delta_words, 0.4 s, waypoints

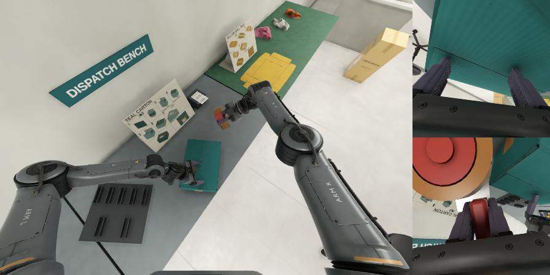R 69 647 423, -75 66 -8, 38 33 -86, 26. L -43 764 157, 51 85 16, -30 0 96, 94. Base. Head 0 64. Camera 916, 0 90 44, 100 0 0

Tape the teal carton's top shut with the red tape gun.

R left 56 up 12 away 9 tipnear 17 cw 17 tipleft 15 close 26 L left 1 down 6 near 2 tipaway 0 B500500500
